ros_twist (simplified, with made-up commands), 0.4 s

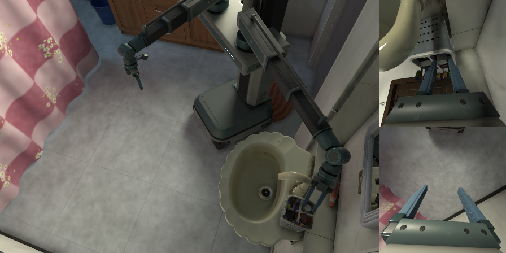R 656 15 944, 0 0 -100, 0 100 0, 80. L 272 1001 1002, 54 37 -75, -56 83 1, 30. Camera 730 1075 2167, -15 -47 -87, -90 43 -8

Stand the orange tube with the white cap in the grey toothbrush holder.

right_twist: {linear: {x: 0.002, y: 0.000, z: 0.021}, angular: {x: 0.00, y: 0.00, z: 0.00}}
right_gripper: {position: 0.080}
left_twist: {linear: {x: -0.001, y: 0.001, z: 0.022}, angular: {x: 0.00, y: 0.00, z: 0.00}}
left_gripper: {position: 0.030}
